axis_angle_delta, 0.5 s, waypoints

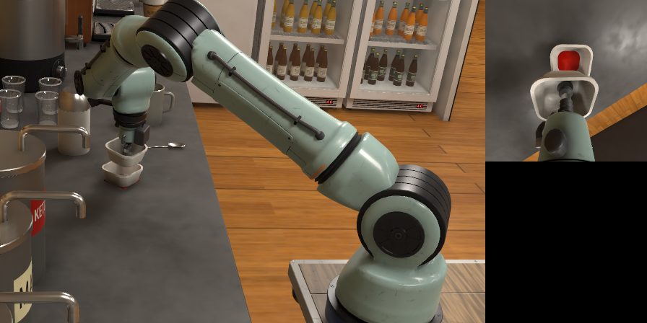R 633 -621 68, 2 -18 -98, -44 -88 16, 0. Camera 685 769 735, -19 -88 -42, -98 16 11

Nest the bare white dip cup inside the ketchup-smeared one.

position: -0.2 -0.2 -0.2; rotation: 0.06 0.10 -0.99 0.5
